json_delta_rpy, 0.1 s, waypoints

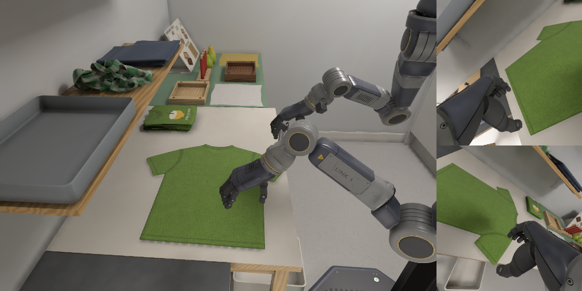R 392 -250 959, 0 0 -100, 96 -27 0, 70, tips 15 4 125, 21 88 126, 4 90 125, -12 89 122, -28 92 108. L 534 46 955, 0 0 -100, -100 0 0, 71, tips 15 -4 125, 21 -89 125, 4 -91 125, -12 -89 121, -28 -92 108. Base. Camera 545 588 1505, 9 -81 -57, -100 -9 -2

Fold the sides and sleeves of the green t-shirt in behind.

{"right": {"position": {"x": 3.9, "y": -1.2, "z": -10.9}, "rotation": {"roll": 0.0, "pitch": 0.0, "yaw": -2.0}, "grip": 0.68, "thumb": {"thumb_x": 0.0, "thumb_y": 3.9, "thumb_z": 0.0}, "index": {"index_x": 0.0, "index_y": -1.4, "index_z": -0.1}, "middle": {"middle_x": 0.0, "middle_y": -3.8, "middle_z": 0.0}, "ring": {"ring_x": 0.0, "ring_y": -3.4, "ring_z": 0.0}, "little": {"little_x": 0.3, "little_y": -2.6, "little_z": 0.4}}, "left": {"position": {"x": -4.8, "y": 2.4, "z": -10.1}, "grip": 0.68, "thumb": {"thumb_x": 0.0, "thumb_y": -3.1, "thumb_z": -0.2}, "index": {"index_x": 0.0, "index_y": 3.7, "index_z": 0.0}, "middle": {"middle_x": 0.0, "middle_y": 3.9, "middle_z": 0.0}, "ring": {"ring_x": 0.0, "ring_y": 3.4, "ring_z": 0.0}, "little": {"little_x": 0.8, "little_y": 2.6, "little_z": 0.5}}, "base": {"forward": -0.7, "left": 0.3, "turn_left": 0.0}}
